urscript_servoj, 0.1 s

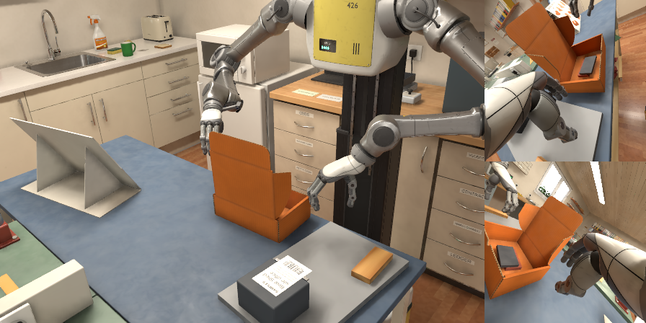R joints 3 57 -42 124 8 -21 37, 518 -207 1003, 37 29 -88, 69 55 47, 43, tips 14 22 135, 25 81 135, 6 80 136, -11 81 132. L joints 20 62 -52 127 41 -47 17, 487 217 961, 1 -1 -100, -64 77 -1, 73, tips 11 -6 134, 25 -95 136, 7 -96 135, -11 -97 132. Torso joints 899. Base. Camera 1350 741 1592, -63 -63 -45, -68 73 -6
servoj([0.0577, 1.0015, -0.7264, 2.1573, 0.1477, -0.3680, 0.6496]) # right
rq_move(150) # right
set_thumb([0.014, 0.022, 0.135]) # right
set_index([0.025, 0.081, 0.135]) # right
set_middle([0.006, 0.080, 0.136]) # right
set_ring([-0.011, 0.081, 0.132]) # right
servoj([0.3471, 1.0872, -0.9088, 2.2216, 0.7186, -0.8162, 0.2902]) # left
rq_move(75) # left
set_thumb([0.011, -0.006, 0.134]) # left
set_index([0.025, -0.095, 0.136]) # left
set_middle([0.007, -0.096, 0.135]) # left
set_ring([-0.011, -0.097, 0.132]) # left
set_torso([0.899])
set_base([0.000, 0.000, 0.0000])

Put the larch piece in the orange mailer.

set_thumb([0.014, 0.021, 0.135]) # right
set_ring([-0.011, 0.080, 0.131]) # right
servoj([0.4722, 1.2149, -0.9943, 2.1267, 1.0728, -0.6533, -0.0609]) # left
set_thumb([0.011, -0.007, 0.134]) # left
set_index([0.025, -0.096, 0.136]) # left
set_middle([0.007, -0.095, 0.135]) # left
set_base([0.000, 0.000, -0.0002])
